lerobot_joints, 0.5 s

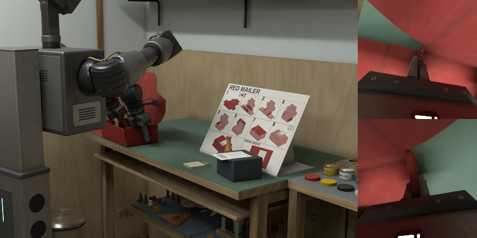R joints 105 -8 -119 100 -66 -7 30, 507 -6 27, 32 -8 -94, -25 -97 0, 11. L joints 97 33 -113 110 -54 -27 -33, 593 196 34, 50 -12 -86, -23 -97 0, 2. Torso joints 712. Base. Camera -1100 -1497 530, 76 62 -19, 63 -77 0
{"right_j1.pos": 104.9, "right_j2.pos": -7.6, "right_j3.pos": -119.2, "right_j4.pos": 99.8, "right_j5.pos": -66.4, "right_j6.pos": -7.1, "right_j7.pos": 30.4, "right_grip.pos": 10, "left_j1.pos": 97.2, "left_j2.pos": 33.2, "left_j3.pos": -113.2, "left_j4.pos": 109.6, "left_j5.pos": -54.0, "left_j6.pos": -27.4, "left_j7.pos": -32.5, "left_grip.pos": 2, "t1.pos": 712.1, "forward.pos": 0.0, "left.pos": 0.0, "turn_left.pos": 0.0}

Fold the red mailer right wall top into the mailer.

{"right_j1.pos": 103.6, "right_j2.pos": -7.6, "right_j3.pos": -120.6, "right_j4.pos": 99.6, "right_j5.pos": -65.9, "right_j6.pos": -9.1, "right_j7.pos": 29.3, "right_grip.pos": 5, "left_j1.pos": 96.4, "left_j2.pos": 33.6, "left_j3.pos": -113.3, "left_j4.pos": 109.6, "left_j5.pos": -52.6, "left_j6.pos": -29.1, "left_j7.pos": -33.4, "left_grip.pos": 0, "t1.pos": 710.7, "forward.pos": 0.0, "left.pos": 0.0, "turn_left.pos": 0.0}
